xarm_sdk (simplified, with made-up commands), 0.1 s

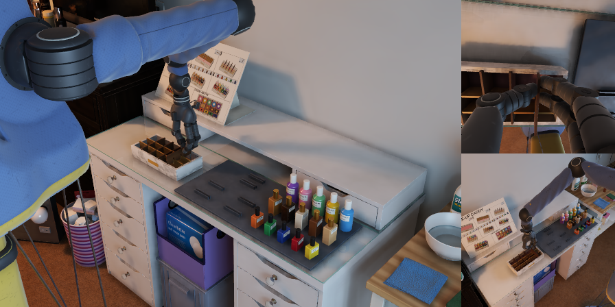R 771 12 89, -3 -6 -100, -18 -98 6, 0, tips 0 -10 176, 15 10 178, -15 10 178. Base. Camera -639 -1132 1136, 71 48 -51, 55 -83 -1
arm.set_servo_cartesian([770.9, 12.3, 88.9, 176.4, 0.9, -10.3])
arm.set_gripper_position(0)
arm.move_thumb(0.0, -10.4, 176.1)
arm.move_index(15.2, 9.9, 177.8)
arm.move_middle(-15.2, 9.9, 177.8)
base.move(0.0, 0.0, 0.0)

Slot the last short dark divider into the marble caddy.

arm.set_servo_cartesian([770.4, 12.0, 80.4, 176.1, 0.5, -10.4])
arm.move_thumb(0.0, 2.6, 170.6)
arm.move_index(15.2, -1.1, 173.4)
arm.move_middle(-15.2, -1.2, 173.3)
